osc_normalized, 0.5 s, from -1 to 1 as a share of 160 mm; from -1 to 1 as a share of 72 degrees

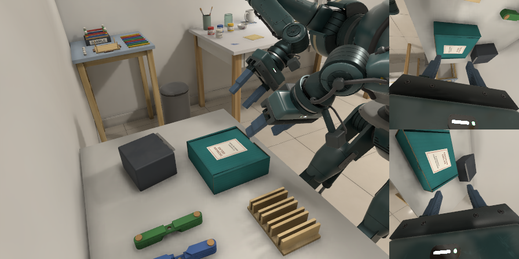R 465 -99 160, 79 5 -60, 60 3 80, 60. L 503 73 165, 25 -57 -79, 96 6 27, 60. Base. Camera 789 480 494, -25 -80 -55, -93 35 -7

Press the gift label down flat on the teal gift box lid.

done
